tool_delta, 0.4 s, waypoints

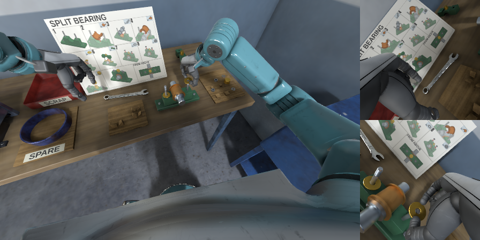R 35 343 409, 0 100 0, -50 0 87, 16, tips 17 24 107, 17 67 108, 6 44 63. L -293 268 288, 0 100 0, -1 0 -100, 40, tips 16 -9 124, 15 -84 126, 6 -43 74. Base. Camera 448, 0 85 53, 100 0 0

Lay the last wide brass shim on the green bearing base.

R500500506500500500485t500502498i501496499m500500500 L500500500500500500499t500500500i500500500m500500500 B500500500
